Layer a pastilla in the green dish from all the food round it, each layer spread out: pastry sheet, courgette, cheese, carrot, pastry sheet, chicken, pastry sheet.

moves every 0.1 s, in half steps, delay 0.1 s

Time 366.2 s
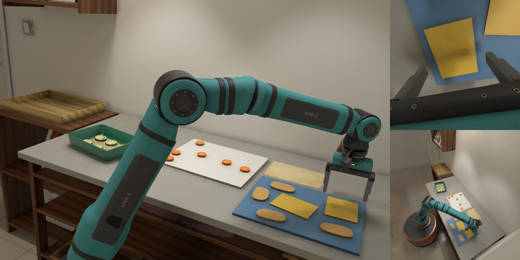C520 R623639497500600500409500541107

R498550496
R497538499
R497524499
R497518499500500500497
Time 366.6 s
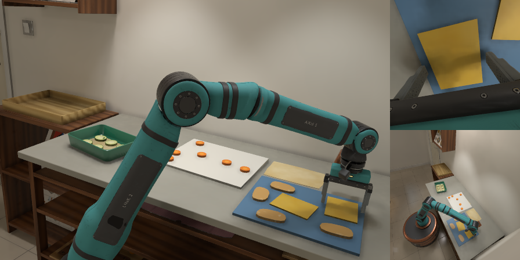C520 R623646497500600500409500541107

R497510499
R497506499500500500495
R497502499
R499502498
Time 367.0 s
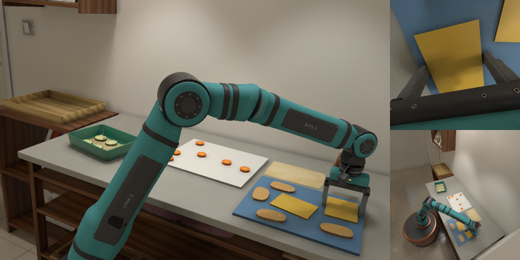C520 R623649497500600500409500541100

R499500498502500499486
hold
hold
hold
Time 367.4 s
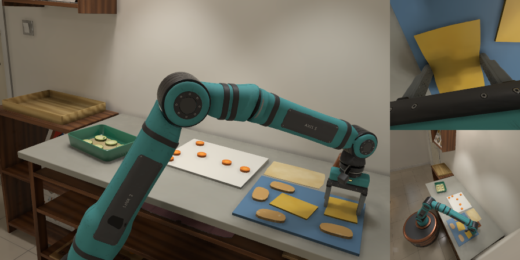C520 R623649497500600500409500541086

R497496499500500500495
R497490499
R497486499499500498494
R497480499
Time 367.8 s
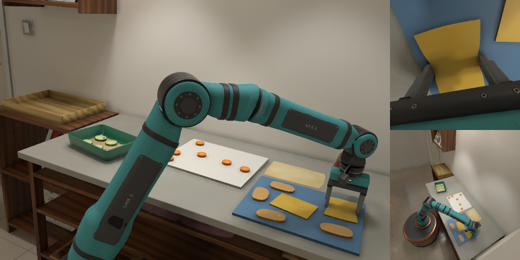C520 R623648497500600500409500541076

R497478499500500500492
R497476499
R499472498500500500492
R497468499
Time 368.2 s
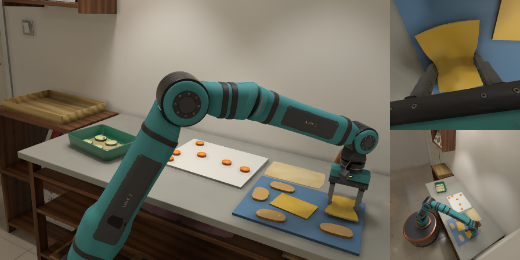C520 R623645497500600500409500541061

R497464499
R498460501
R500456500
R497454499
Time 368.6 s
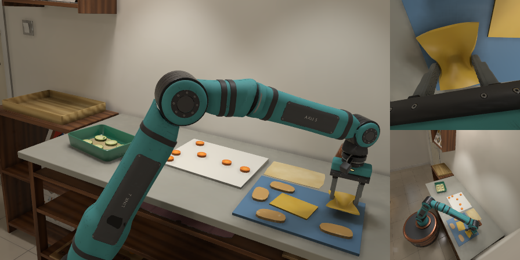C520 R623639497500600500409500541061

R497462499500500500503
R497474499
R499486498500500500497
hold
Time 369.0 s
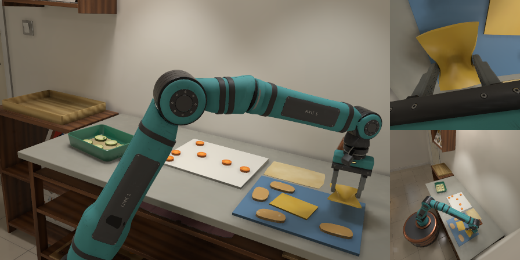C520 R623634497500600500409500541063

R497496499
hold
hold
hold
R483496506
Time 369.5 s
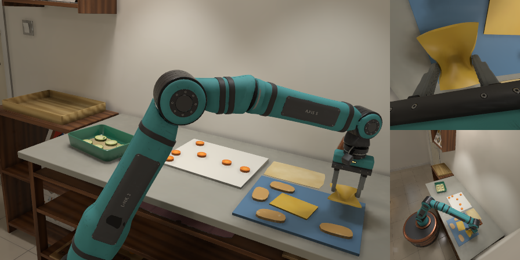C520 R623634497500600500409500541061

R465496515500502500500
R435494527500504500500
R414494538
R392494549500504500500
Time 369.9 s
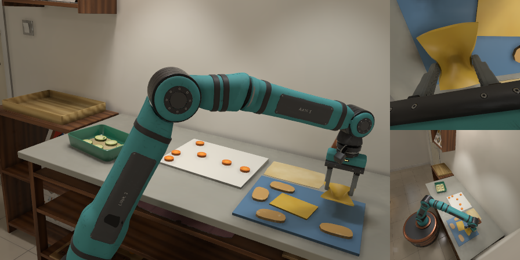C520 R617634500500600500409500542061

R380494555
R373492559500504500500
R369492560
R369492560502504499500
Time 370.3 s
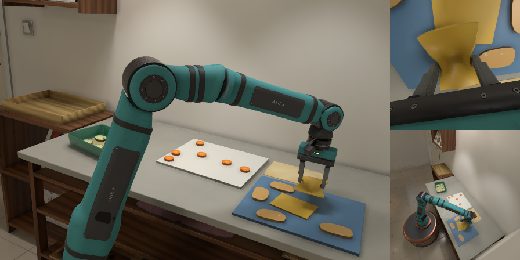C520 R597634510500600499410500544061

R369494560
R368492559503504501500
R368494559501504502500
R369494560
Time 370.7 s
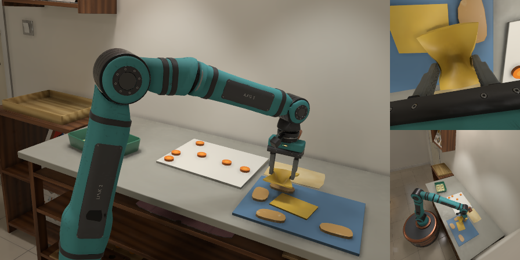C520 R573633522500600500411501546061

R369494560501504502500
R369492560
R369492560501504502500
R369492560
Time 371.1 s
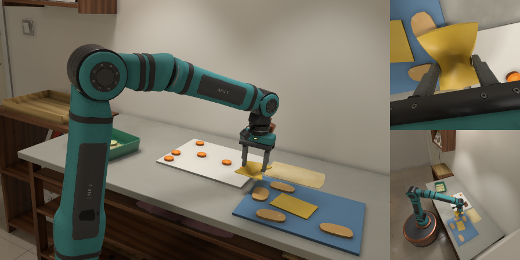C520 R553632531500600500412500547061

R369494560500504500500
R369492560502504499500
R369492560
R369492560503504501500
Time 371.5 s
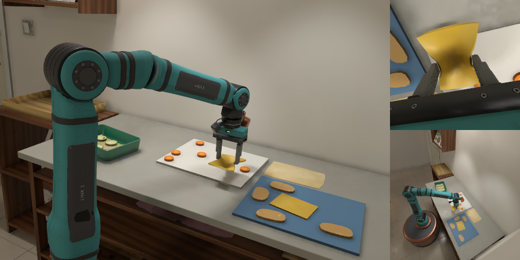C520 R532632542501600499413501549061

R369492560
R369494560501504502500
R369492560501504502500
R370494562501504502500
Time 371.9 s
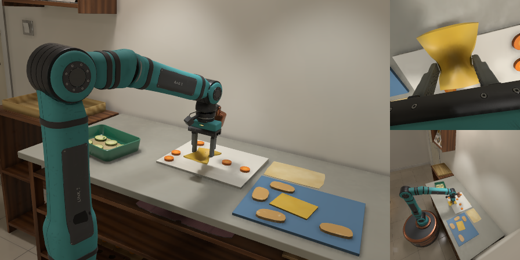C520 R507631553501600499414501551061

R370494562
R370492562501504502500
R369492560
R369492560501504502500
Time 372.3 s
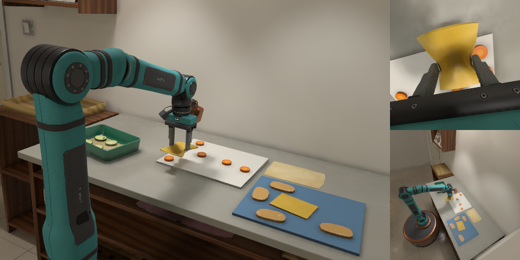C520 R488630563501600499415501553061

R369492560501504502500
R370492562
R370492562501504502500
R370492562
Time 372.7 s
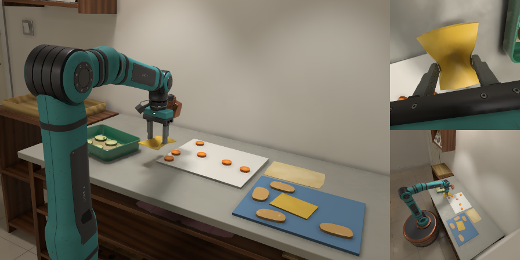C520 R466630573501600499416501554061

R369492560501504502500
R369492560
R370494562501504502500
R370494562501504502500
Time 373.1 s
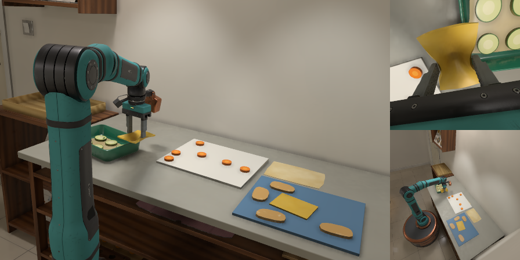C520 R444629584501600499417501556061

R368492563
R367492561501504502500
R370492562
R379494558501504502500
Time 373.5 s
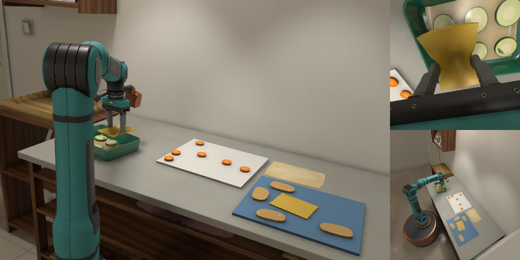C520 R420628596501600499419501558061

R390492552501504502500
R409492543
R429494533501504502500
R459496520
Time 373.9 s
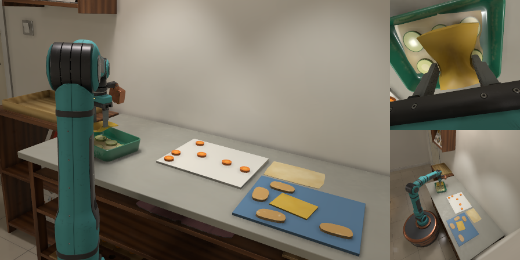C520 R403627604501600500420501560061

hold
hold
R499496498
hold
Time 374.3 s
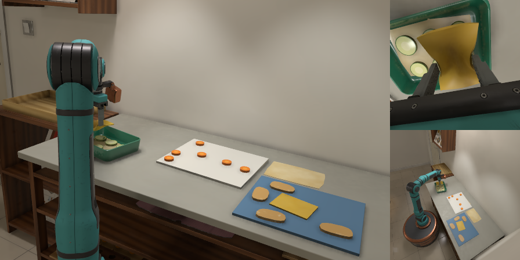C520 R401627605501600500420501561061

hold
hold
hold
R504496496
hold
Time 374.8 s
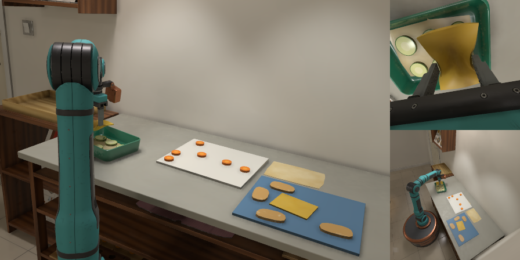C520 R400627605500600500420500561061

hold
hold
hold
R502518499
R502540499
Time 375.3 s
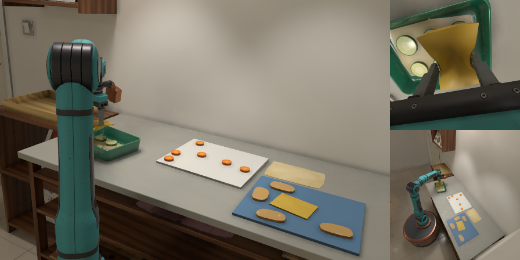C520 R401627605500600500420500561061

R503558501501500502500
R500560500
R501552497
R501540497500500500515
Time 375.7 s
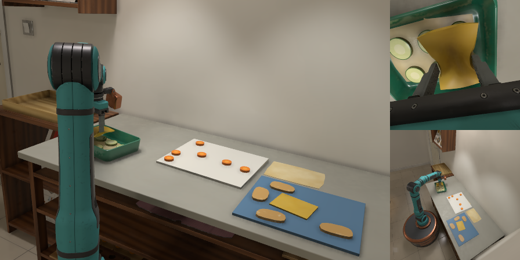C520 R401637605500600500420500561061

R501532497
R502526499500500500526
R501524497
R501520497500500500512
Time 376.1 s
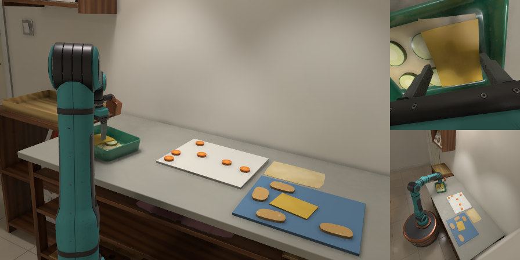C520 R401642605500600500420500561089

hold
R499500498
hold
hold
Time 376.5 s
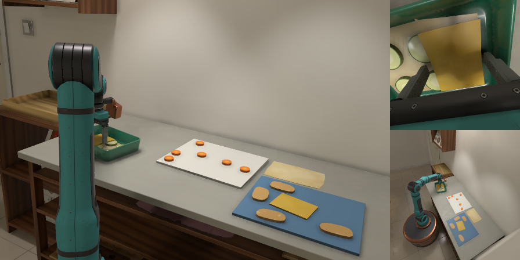C520 R401645605500600500420500561101

hold
hold
R510472493
R522446487503498501500
R554434469503490501500
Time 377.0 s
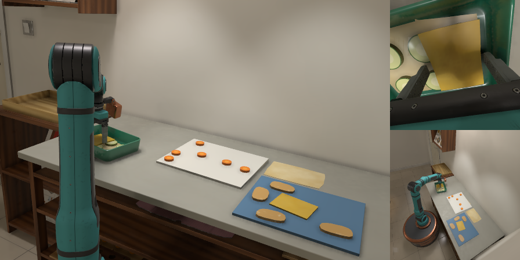C520 R401644605500600500420500561101

R585442451500480500503
R609462437500474500500
R617480431500472500500
R621492429500472500500
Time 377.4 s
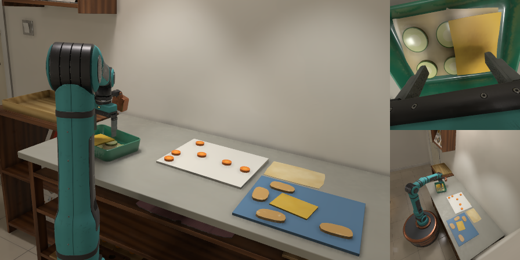C520 R413635599499600500415499553104

R623498428499472498500
R625500429499472498500
R625500427501470497503
R625498427501470497500
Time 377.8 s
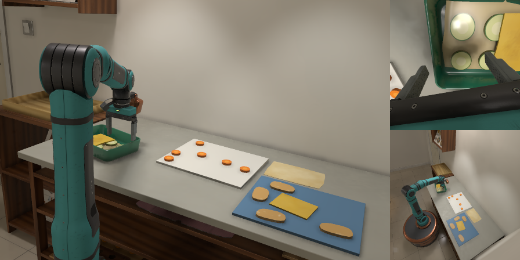C520 R436634585499600500407499536104

R625498427501470497500
R625498429499472498500
R624500430499472498500
R623500428499472498500
